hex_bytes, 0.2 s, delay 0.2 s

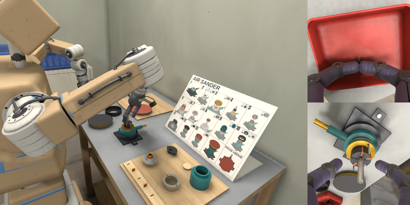R -85 426 764, -28 95 13, -43 0 -90, 52, tips 0 -34 146, 0 34 146. L -366 501 1061, 14 99 2, 13 0 -99, 0, tips 0 8 130, 0 -6 131. Base. Camera 524, 2 41 91, 100 -5 0

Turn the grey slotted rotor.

7CD8097DB83B94692296D800800800800800800800800800800800800FF6800800800800800800800800800
